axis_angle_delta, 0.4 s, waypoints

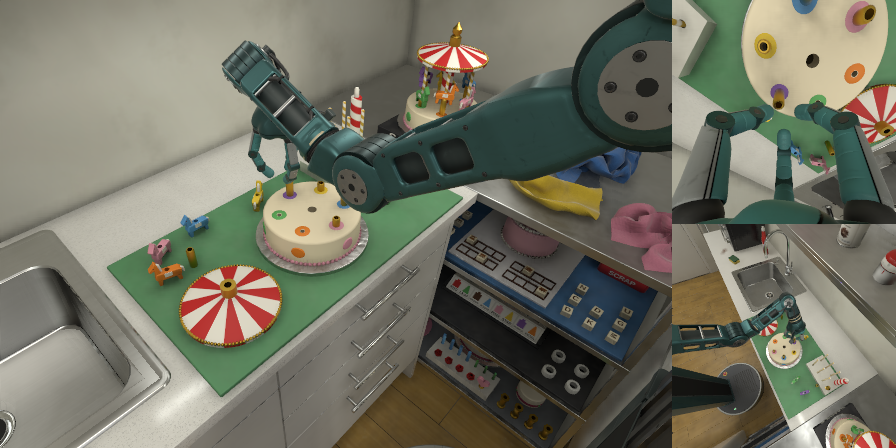R 613 -47 147, 0 1 -100, -28 96 1, 30, tips 0 -23 152, 20 12 152, -20 12 153. Base. Camera 30 408 654, 51 -55 -66, -71 -70 2

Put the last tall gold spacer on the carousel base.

position: 1.8 15.1 -3.3; rotation: 0.19 -0.44 0.88 12.1; gripper: 3.1; thumb: 0.0 0.0 0.0; index: 0.0 0.0 0.0; middle: -0.1 0.0 0.0
base: 0.0 0.0 0.0
